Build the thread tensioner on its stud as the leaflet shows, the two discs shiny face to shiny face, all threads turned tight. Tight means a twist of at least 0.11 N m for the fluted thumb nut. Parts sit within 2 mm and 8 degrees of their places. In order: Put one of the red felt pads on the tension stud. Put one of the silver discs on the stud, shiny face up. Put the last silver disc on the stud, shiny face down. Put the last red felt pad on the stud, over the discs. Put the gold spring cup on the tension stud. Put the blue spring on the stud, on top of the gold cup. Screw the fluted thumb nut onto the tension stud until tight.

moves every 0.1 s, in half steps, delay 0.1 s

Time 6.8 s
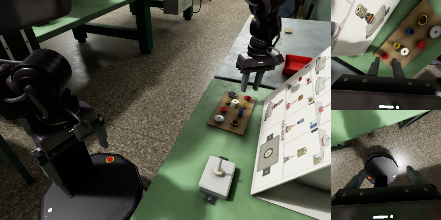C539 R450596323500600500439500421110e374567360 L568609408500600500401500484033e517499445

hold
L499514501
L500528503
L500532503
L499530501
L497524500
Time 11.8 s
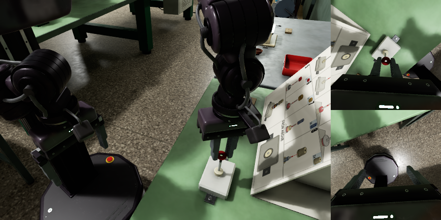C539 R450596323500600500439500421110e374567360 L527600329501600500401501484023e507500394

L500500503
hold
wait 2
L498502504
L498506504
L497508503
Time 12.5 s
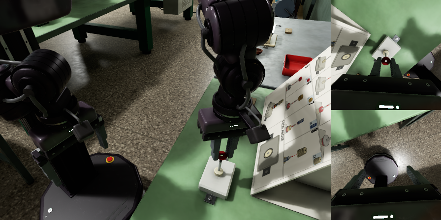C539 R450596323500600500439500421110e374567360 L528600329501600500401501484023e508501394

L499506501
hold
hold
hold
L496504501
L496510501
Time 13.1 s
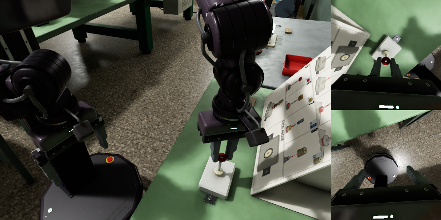C539 R450596323500600500439500421110e374567360 L528602329501600500401501484023e507502394

L497512503
L497514503
L499514501
L499514501
L496516501
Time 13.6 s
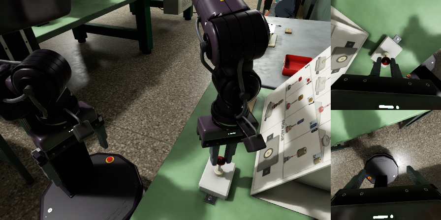C539 R450596323500600500439500421110e374567360 L528606329501600500401501484023e506504393

L496522501
L497526503
L499524501
L497518500
L497512503
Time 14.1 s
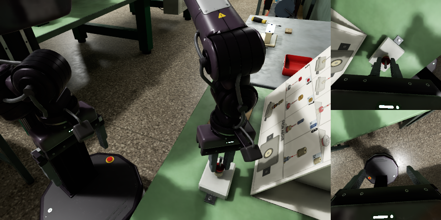C539 R450596323500600500439500421110e374567360 L528612329500600500401500484023e505508391

L497506503
hold
hold
hold
L499498501500500500510
L499498501500500500508
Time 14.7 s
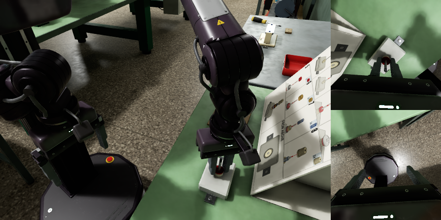C539 R450596323500600500439500421110e374567360 L528614329501600500401501484023e504509391

L497498503
hold
hold
hold
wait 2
L499482501500500500510
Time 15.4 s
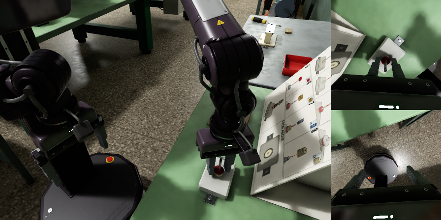C539 R450596323500600500439500421110e374567360 L528614329501600500401501484031e504509391

L499464501
L497446503
L498436507
L503440530e525458531
L509454554
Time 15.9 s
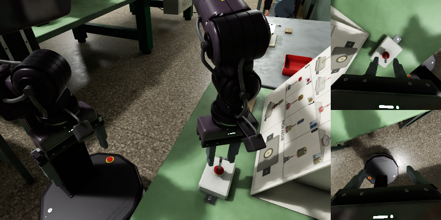C539 R450596323500600500439500421110e374567360 L528603329501600500401501484041e507503394

L512482576
L516506589
L518516591
L517518590501500501500
L517518590
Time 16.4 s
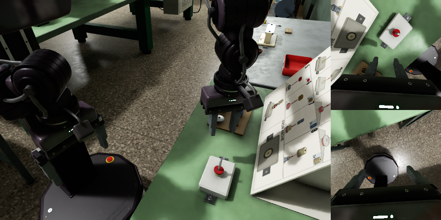C539 R450596323500600500439500421110e374567360 L532600350501600500401501484041e516498415

L516516589e508498568
L515516591e504496570
L516516586e500498565
L512524573e498504548
R499498499 L508528550
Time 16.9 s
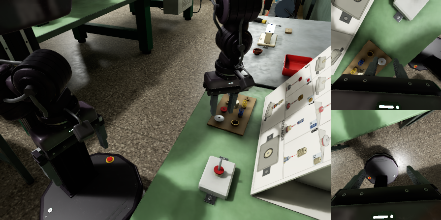C539 R450596323500600500439500421110e374567360 L537605375500600500401500484041e518498436

L503528527
L500522508
L497512500
hold
hold
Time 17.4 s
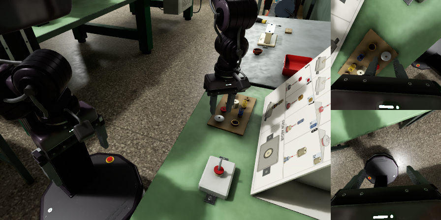C539 R450596323500600500439500421110e374567360 L539612382500600500401500484041e517500440

hold
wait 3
L497496497
hold
L497498500
hold
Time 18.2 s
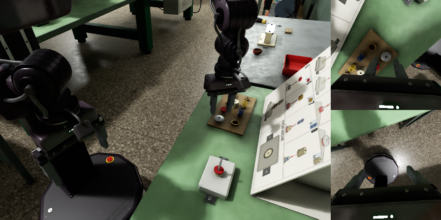C539 R450596323500600500439500421110e374567360 L539612382500600500401500484041e517500439

L497500500
L497510500
L497520500
L496524501
L496524501
L497518500
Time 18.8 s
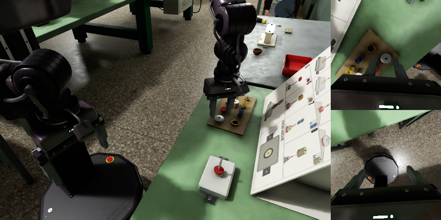C539 R450596323500600500439500421110e374567360 L538616382500600500401500484041e517502438

L497512500
hold
hold
L497498500500500500486
hold
hold
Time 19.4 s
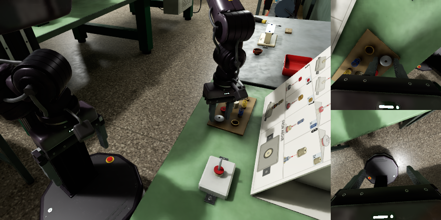C539 R450596323500600500439500421110e374567360 L538619382500600500401500484041e517504437

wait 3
L497498500500500500496
hold
hold
L497484500
L497466497
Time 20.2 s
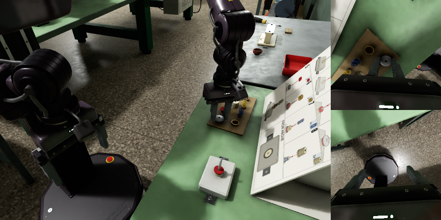C539 R450596323500600500439500421110e374567360 L538619382500600501401500484030e517504437

L498448491
L492438480e501468499
L487446447
L480460416
L476472400
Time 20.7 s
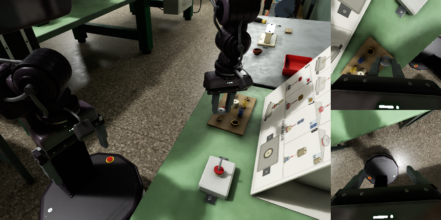C539 R450596323500600500439500421110e374567360 L537605373500600500401500484030e518498436

L477478397
L476482400
L478482401499500499500e480500407
L476482403e473496405
L478484407
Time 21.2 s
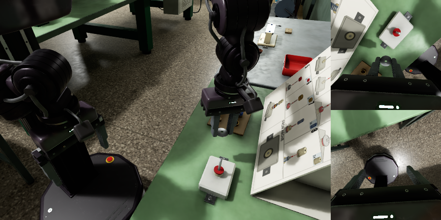C539 R450596323500600500439500421110e374567360 L531600345500600500401500484030e515499412

L481494423
L486502443
L492510470
L496514493
L500510503
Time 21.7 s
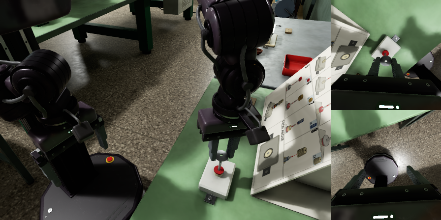C539 R450596323500600500439500421110e374567360 L527601329500600500401500484030e507501394

hold
hold
hold
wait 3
L498498504
hold
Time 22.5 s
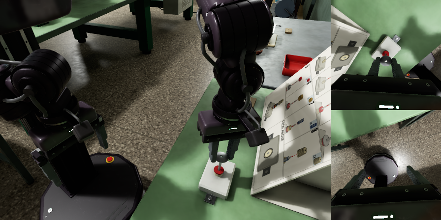C539 R450596323500600500439500421110e374567360 L528602329500600500401500484030e507502394

hold
hold
L496502501
L496506501
L499508501
L499510501
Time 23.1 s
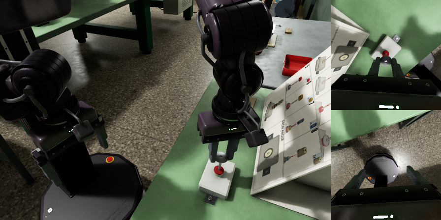C539 R450596323500600500439500421110e374567360 L527602329500600500401500484030e507502394

L497512503
L497514503
L499512501
L499512501
L496518501
